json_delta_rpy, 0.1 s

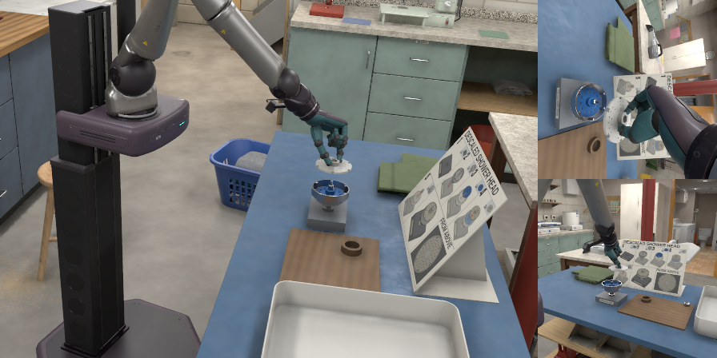R 589 103 1026, 44 -24 -87, 45 89 -2, 12, tips 15 28 124, 15 65 125, 7 45 63, -10 43 56, -22 42 51. Base. Camera 984 -1379 1701, -32 84 -44, 92 39 7

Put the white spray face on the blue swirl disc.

{"arm": {"position": {"x": -1.5, "y": 6.3, "z": -5.7}, "grip": 0.00}}
